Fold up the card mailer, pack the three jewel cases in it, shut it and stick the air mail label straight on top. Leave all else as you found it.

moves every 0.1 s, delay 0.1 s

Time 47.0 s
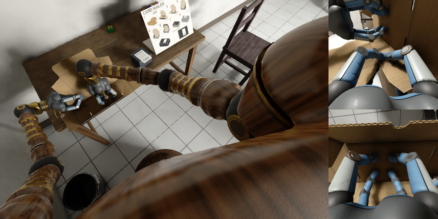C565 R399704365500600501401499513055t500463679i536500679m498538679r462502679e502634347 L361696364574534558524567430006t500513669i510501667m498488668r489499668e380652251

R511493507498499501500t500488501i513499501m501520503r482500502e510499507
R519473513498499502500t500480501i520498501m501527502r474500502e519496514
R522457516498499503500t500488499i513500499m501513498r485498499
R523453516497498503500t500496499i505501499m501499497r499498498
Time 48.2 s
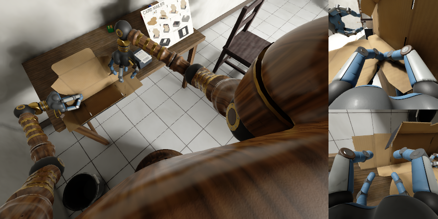C565 R435681397473594479404475512085t500448679i552500679m500552679r448500679e539636355 L361696363574534558524567430006t500513669i510501667m497487669r489499669e381652249

R515509538494495512500
R498513536497492514500
R486517530499491513500
R482521522500492511500
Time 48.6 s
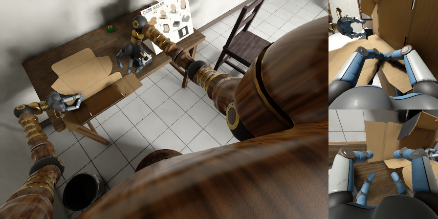C565 R437685411460586469409459505085t500448679i552500679m500552679r448500679e539634357 L361696363574534558524567430006t500513669i510501667m497487669r489499668e381652249

R483523508501496506500
R486522495501500502500
R487517488
R488512488
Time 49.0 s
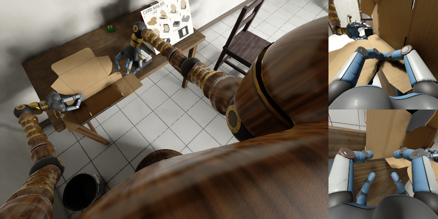C565 R430695413455582466412452500085t500448679i552500679m500552679r448500679e530630359 L361696363574534558524567430006t500513669i510501667m497487669r489499668e381652249

R492510492501500500500
R498509497
R501506500
Rt500497501
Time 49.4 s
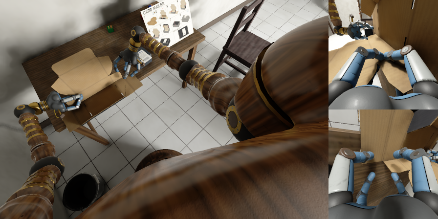C565 R427699411455583467412453500081t500452677i552500679m500552679r448500679e528632357 L361696363574534558524567430006t500513669i510501667m497487669r489499669e381652249

Rt500495502
Rt500494502
R500503499501499502500t500493503
R500502496502493504500t500492503e500498502
R501502494504487507500e500497503
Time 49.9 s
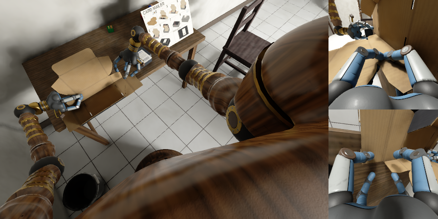C565 R427699411455583467412453500081t500452678i552500679m500552679r448500679e528632358 L361696363574534558524567430006t500513669i510501667m497487669r489499668e381652249

R502502492507485508500t500492502
R503503491509486507500t500491502
R502503490510486505500m501499499
R501504490510485503500t500490503m502499500
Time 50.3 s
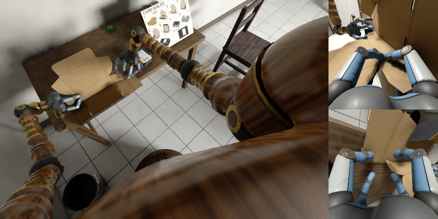C565 R427698409456583466418447478081t500451678i552500679m499552679r448500679e531633357 L361696363574534558524567430006t500513669i510501667m497487669r489499668e380652249

R501505490510484501500t500490503m502499500
R501506491509484499500
R502507491509485499500m502500500
R502506491509486498500t500490503m502501500
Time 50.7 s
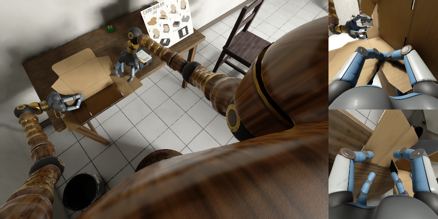C565 R428698406463588470426452452081t500450679i552500679m499551679r448500679e532634357 L361696363574534558524567430006t500513669i510501667m497487669r489499668e380652250

R500503491509492494500t500489502m502501500
R499501492507500490500t500489502
R502500490501507490500m501501500
R505499487496512493500t500496501
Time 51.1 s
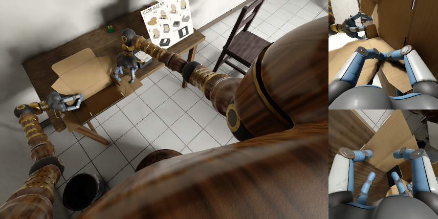C565 R429699402474594479428467439088t500443680i552500679m501551679r448500679e532634357 L361696363574534558524567430006t500513669i510501667m497487669r489499668e381652249

R507498486494515494500t500505498i496500499m499497499r504500499
R506498486494516494500t500513497i490500498m499490498r510500498e500502498
R501499486495515495500t500517495i484500495m499484495r516500495
R498500487496515496500t500513497i486500496r514500496
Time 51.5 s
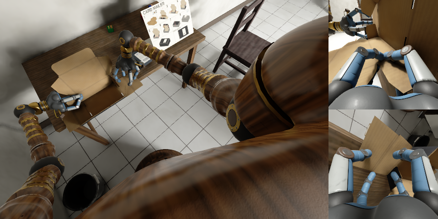C565 R431698396479595477412472461076t500449678i546500677m500545677r454500677e533636354 L361696363574534558524567430006t500513669i510501667m497487669r489499668e381652249

R494501487497516497500t500496501i509500502m500511503r491500502
R492501488498517497500m500519505
R491501488498517497500m500521505
R491501488498517497500m500514502r495500501
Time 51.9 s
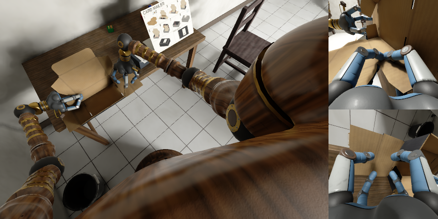C565 R428699391479595478405475483076t500451678i547500678m500547678r453500678e532639351 L361696363574534558524567430006t500513669i510501667m497487669r489499668e381652249

R491501487498516497500i503500501m500509502
R490501487499515497500m500505501
R489501488500510498500m500502500
R488500488501504499500i501501500m500499499
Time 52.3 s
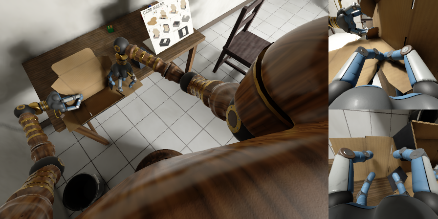C565 R424699386478596481403479508091t500448679i552499679m500559681r449500679e530643348 L361696363574534558524567430006t500513669i510501667m497487669r489499668e381652249

R488499489502501498500m500498499
R490499491m500497499
R500499499i501501500m500497499
R511499508i501501500m500497499e506497505
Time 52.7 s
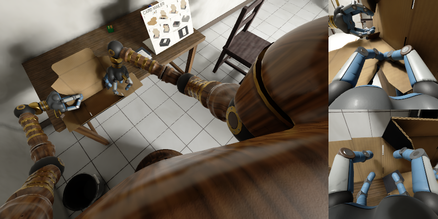C565 R419699381480596483402481512089t500448679i552500679m500556679r449500679e526643347 L361696363574534558524567430006t500513669i510501667m497487669r489499668e381652249

R516498512499500501500m500497500
R517498512
R519497514499500502500
R520496515498500503500m500499500
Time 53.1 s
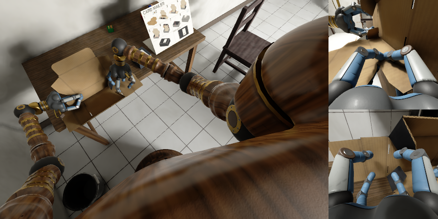C565 R424699386479596483403481512085t500448679i552501679m500552679r449500679e530643348 L361696363574534558524567430006t500513669i510501667m497487669r489499668e381652249

R524495516496500504500i500499500
R528493516494500506500
R531490514492500510500
R532490511491500513500t500502500i497500500m500497500r502500500
